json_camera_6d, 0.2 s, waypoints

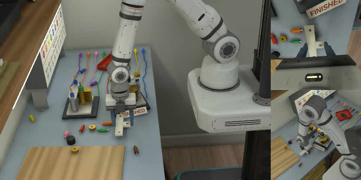R -48 126 1492, 6 85 52, 100 -5 -4, 57. Base. Camera 924, -6 -85 -52
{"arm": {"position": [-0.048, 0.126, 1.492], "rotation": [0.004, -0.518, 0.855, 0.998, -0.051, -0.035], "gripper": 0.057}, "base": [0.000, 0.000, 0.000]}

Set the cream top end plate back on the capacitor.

{"arm": {"position": [-0.084, 0.044, 1.477], "rotation": [0.011, -0.525, 0.851, 0.998, -0.049, -0.043], "gripper": 0.051}, "base": [0.000, 0.000, 0.000]}
